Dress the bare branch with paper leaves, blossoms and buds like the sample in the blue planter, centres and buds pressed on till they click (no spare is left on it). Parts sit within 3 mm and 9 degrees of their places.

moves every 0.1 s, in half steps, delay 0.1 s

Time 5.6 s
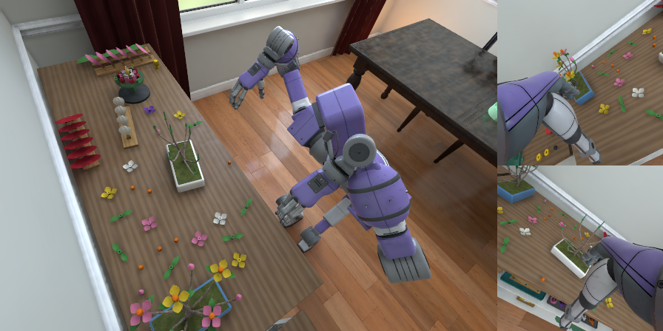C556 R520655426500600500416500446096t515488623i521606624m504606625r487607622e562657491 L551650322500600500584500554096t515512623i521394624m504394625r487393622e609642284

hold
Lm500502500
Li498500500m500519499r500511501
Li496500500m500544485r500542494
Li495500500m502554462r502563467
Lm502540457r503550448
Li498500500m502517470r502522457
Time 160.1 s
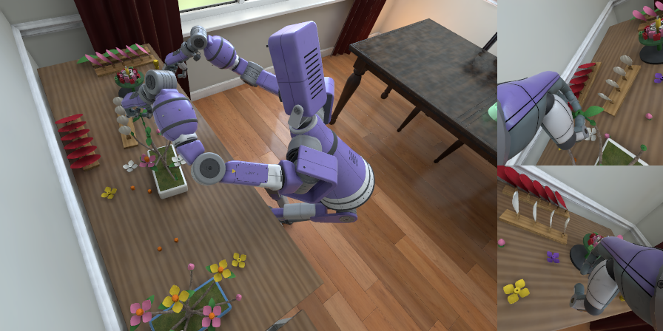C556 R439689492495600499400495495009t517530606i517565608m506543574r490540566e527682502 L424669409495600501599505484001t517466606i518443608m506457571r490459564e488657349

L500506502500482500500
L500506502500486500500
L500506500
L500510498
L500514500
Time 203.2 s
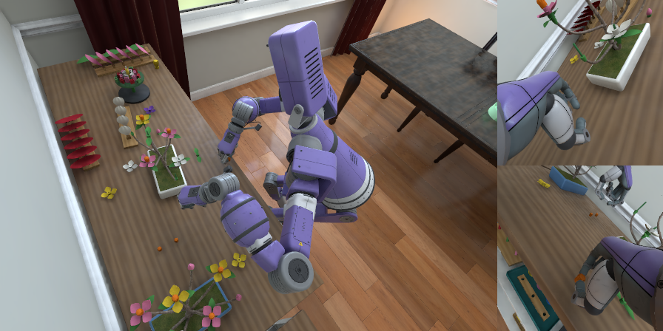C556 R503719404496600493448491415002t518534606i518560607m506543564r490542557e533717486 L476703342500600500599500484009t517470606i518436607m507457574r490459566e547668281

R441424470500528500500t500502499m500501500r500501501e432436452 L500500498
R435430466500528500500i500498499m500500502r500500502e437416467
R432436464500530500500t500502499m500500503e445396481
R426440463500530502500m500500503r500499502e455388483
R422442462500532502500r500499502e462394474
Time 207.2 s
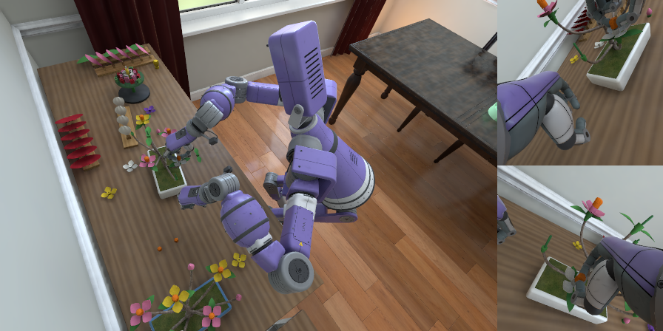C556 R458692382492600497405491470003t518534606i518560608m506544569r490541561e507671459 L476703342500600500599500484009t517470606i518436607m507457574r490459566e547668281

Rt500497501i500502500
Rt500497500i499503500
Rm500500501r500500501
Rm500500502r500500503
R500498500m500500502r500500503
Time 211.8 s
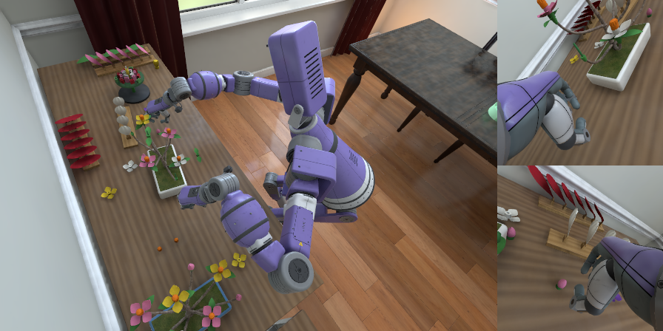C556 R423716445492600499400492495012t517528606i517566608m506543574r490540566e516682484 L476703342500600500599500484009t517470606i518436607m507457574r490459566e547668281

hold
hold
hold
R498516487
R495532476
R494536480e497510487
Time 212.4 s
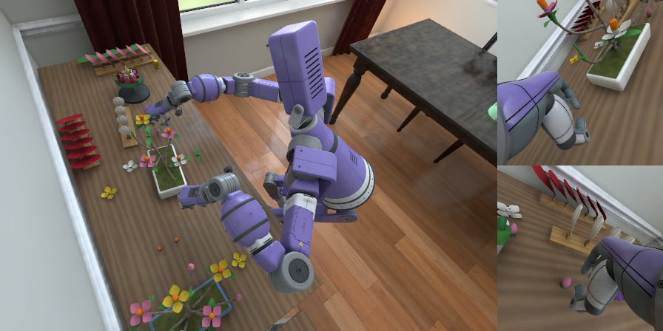C556 R423720443492600499400492495012t517528606i517566608m506543574r490540566e516684484 L476703342500600500599500484009t517470606i518436607m507457574r490459566e547668281

R498534491
R500528498
R500524498
hold
R500504500
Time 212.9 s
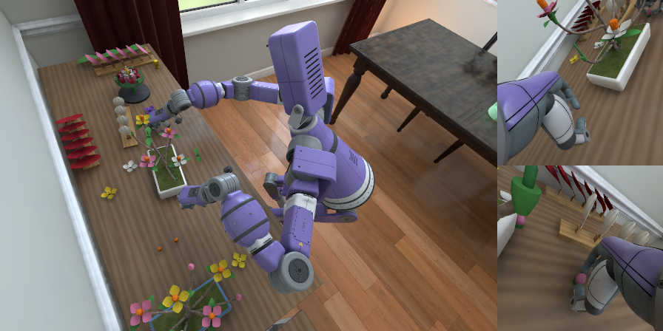C556 R422727441492600499400492495012t517528606i517566608m506543574r490540566e515687482 L476703342500600500599500484009t517470606i518436607m507457574r490459566e547668281

hold
Rt501504500i501495500
hold
hold
Rt500502500i500498500
Rt500499500i500498499
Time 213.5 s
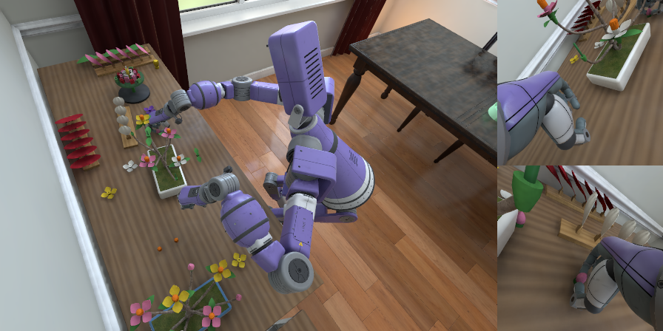C556 R422727441492600499400492495006t518531606i518562608m506543574r490540566e515687482 L476703342500600500599500484009t517470606i518436607m507457574r490459566e547668281

Rt500501499i500496498m500500497r500500498
Rt500502498r500500497
Rt501505498i501495498m500500497r500500497
Rm500500497r500500497
Rt500504499m500500497r500500497
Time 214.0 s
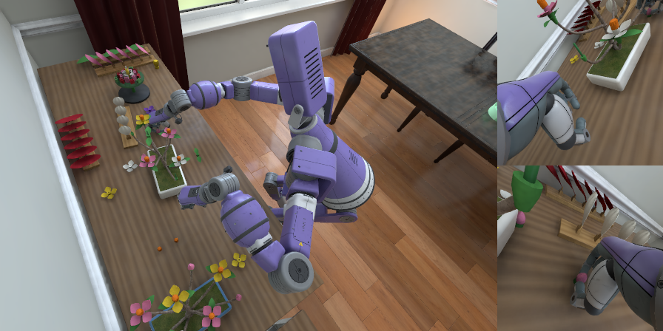C556 R422727441492600499400492495004t518532605i518560607m506543571r490540563e515687482 L476703342500600500599500484009t517470606i518436607m507457574r490459566e547668281

Rm500500497r500500497
Rt500503499i501496499m500500497r500501497
Rm500500497r500501497
R500488500500504500500t500501499i500497499m500501498
R500466500500508500500r500501500
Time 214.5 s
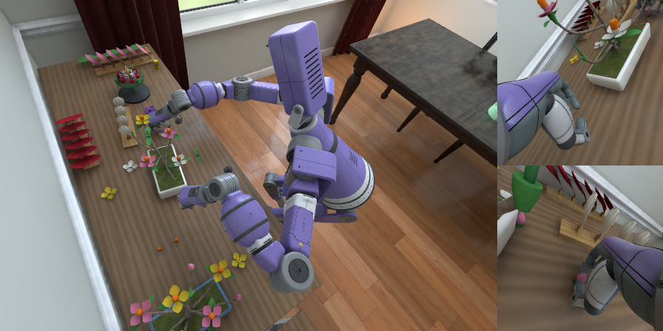C556 R422727442492600499400492495004t518533606i519560608m506543566r490541558e515687482 L476703342500600500599500484009t517470606i518436607m507457574r490459566e547668281

R505440495500514502500t500500499i500498499m500500501r500500502
R514418491500522500500m500500503r500500503
R524412484500528500500m500500504r500499503e489452494
R531410476502532500500t500501500m500500503
R539420469502530498500t500502500i501497499m500500501
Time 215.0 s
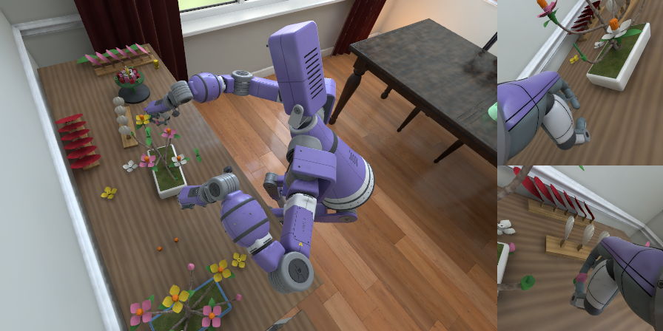C556 R426708439491600501401491515005t518532606i518560608m506544568r490541561e514679481 L476703342500600500599500484009t517470606i518436607m507457574r490459566e547668281

R543426460500530498500t500502499m500500499r500501499
R545436450500530500500m500500498
R545450442500528500500t500501499i500497499
R535472446500522498500i500498499m500499500
R522498460500516498500m500500501r500499501
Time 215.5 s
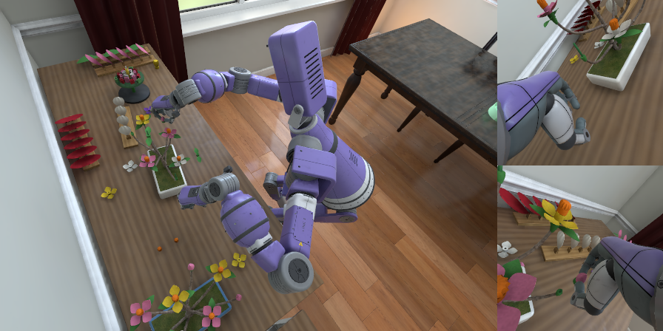C556 R438691427491600503409491540005t518532606i518560608m506544567r490542560e510670473 L476703342500600500599500484009t517470606i518436607m507457574r490459566e547668281

R511508474500510500500t500499500m500500502r500499502
Rm500500503
Rr500500502
R500500500500500498500t500502499i500497499m500500501r500500501
Rt500504499m500500498r500500499
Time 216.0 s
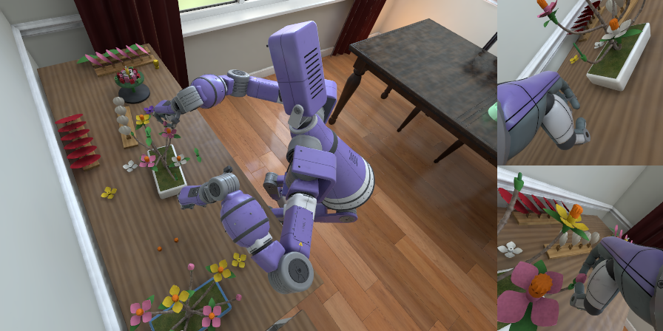C556 R440692422492600504412491546006t518531606i518560608m506543570r490541563e509669467 L476703342500600500599500484009t517470606i518436607m507457574r490459566e547668281

R500500500i500497499m500500497r500500497
R500504500t500503499
R500510500500500502500t500502499m500501498r500501498e501498506
R500512500t500501499i500498499m500501500r500501500e502502509
R500512502m500500501r500500501
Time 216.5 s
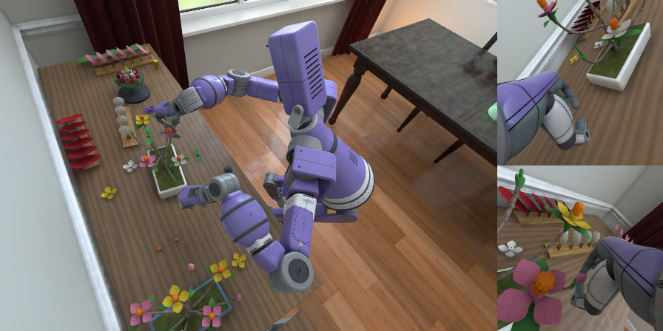C556 R440693422492600504412491546005t518532606i518560608m506544567r490542560e509669467 L476703342500600500599500484009t517470606i518436607m507457574r490459566e547668281

R500512500m500500503r500499502
R500510500r500499502
R500506500t500500499m500500503r500499502
Ri500498500r500500502
Rr500500502
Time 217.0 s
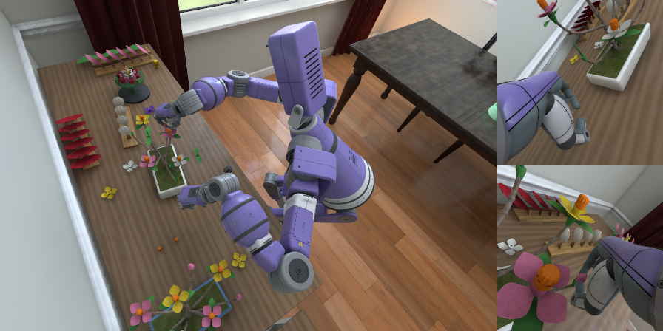C556 R440696422492600504412491546005t518532606i518560608m507544571r490540562e509670468 L476703342500600500599500484009t517470606i518436607m507457574r490459566e547668281

Rt500501500i500497499r500500501
Rm500500499r500500499
Ri500499499r500500499
Rt500500499i500501500m500500501
Rt500499500m500500501r500500501
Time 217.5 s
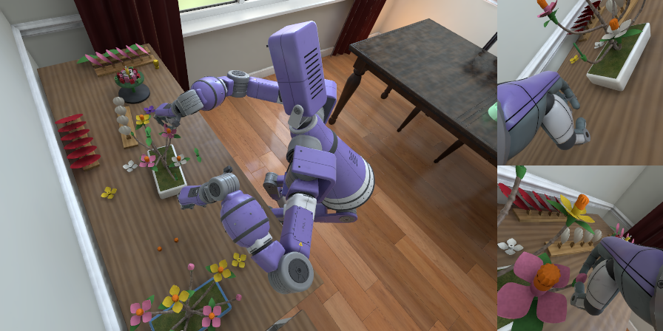C556 R440696422492600504412491546005t518532606i518561609m507544570r490541563e509671468 L476703342500600500599500484009t517470606i518436607m507457574r490459566e547668281

Rt500498500i500502500
Rt500497500i500502500
Rt500496500i500503500
Rt500498500i500504500m500500501r500500501
Ri500502499m500500502
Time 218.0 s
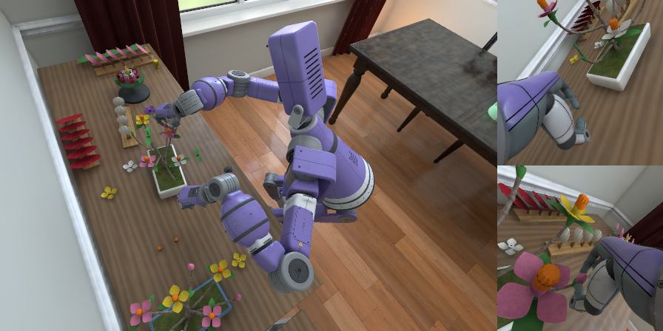C556 R440696422492600504412491546011t518528606i518564609m507544571r490541564e509671468 L476703342500600500599500484009t517470606i518436607m507457574r490459566e547668281

R500486500r500500502
R500462500
R509458496497500495500m500500501e501458496
R525478489493500486500e504458503
R524494491493500484500e502472500
